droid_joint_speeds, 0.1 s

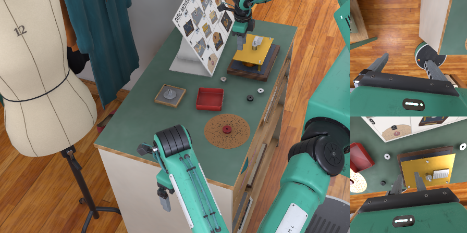R joints 109 49 -105 107 -78 85 -138, 562 -246 139, 0 1 -100, 22 -98 -1, 33. L joints -51 84 79 125 104 -115 33, 348 488 224, 0 0 -100, 0 -100 0, 110. Torso joints 608. Base. Camera -75 965 1209, 44 -52 -73, -82 -57 -9

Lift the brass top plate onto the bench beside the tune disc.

[0.28, 0.47, -0.01, 0.11, 0.08, 0.24, -0.25, 0.70, 0.01, 0.02, 0.01, -0.01, 0.02, -0.02, 0.01, 0.00, -0.010, 0.000, 0.000, 0.00]
